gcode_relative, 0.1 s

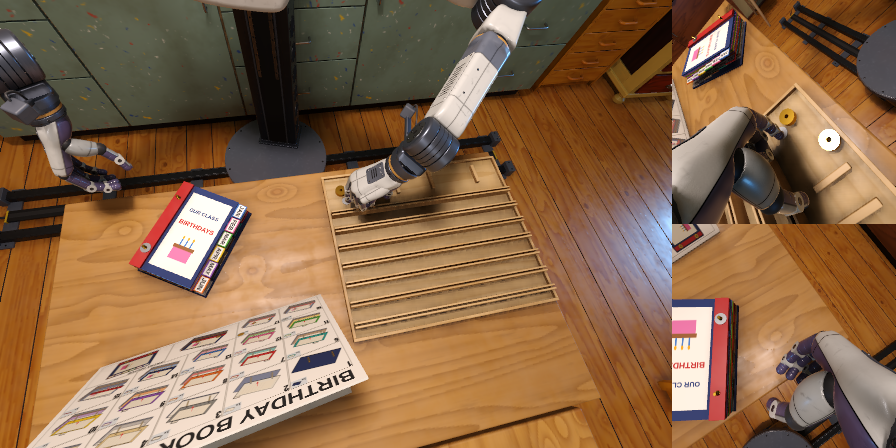R 529 -153 102, -16 59 -79, 67 -52 -53, 31, tips 15 24 124, 21 70 125, 4 70 125, -13 71 121, -27 73 109. L 462 354 31, -3 17 -99, -17 97 17, 50, tips 15 -3 124, 15 -91 126, 7 -44 74, -10 -40 66, -21 -39 60. Base. Camera 815 269 656, -40 3 -92, -11 99 8

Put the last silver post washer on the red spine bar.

T1 G91 G1 X0.0 Y0.0 Z0.0 A0.0 B0.0 C0.0 S30.8
T2 G91 G1 X-4.8 Y2.6 Z0.1 A0.0 B0.0 C0.0 S49.3
